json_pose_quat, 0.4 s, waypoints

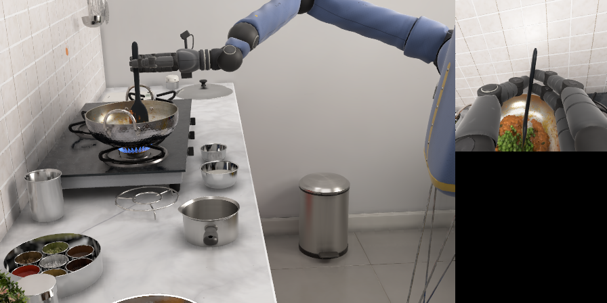R 999 201 338, 95 30 0, 30 -93 -20, 1, tips 0 -13 176, 15 11 177, -15 9 178. Base. Camera 363 1850 658, 21 -92 -32, -98 -21 -4
{"arm": {"position": [0.999, 0.201, 0.338], "rotation": [0.177, -0.708, -0.038, -0.683], "gripper": 0.001, "thumb": [0.000, -0.013, 0.176], "index": [0.015, 0.011, 0.177], "middle": [-0.015, 0.009, 0.178]}, "base": [0.000, 0.000, 0.000]}

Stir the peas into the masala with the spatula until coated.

{"arm": {"position": [1.036, 0.219, 0.338], "rotation": [0.175, -0.708, -0.036, -0.683], "gripper": 0.000, "thumb": [0.000, 0.016, 0.159], "index": [0.015, -0.009, 0.168], "middle": [-0.015, -0.014, 0.165]}, "base": [0.000, 0.000, -0.001]}
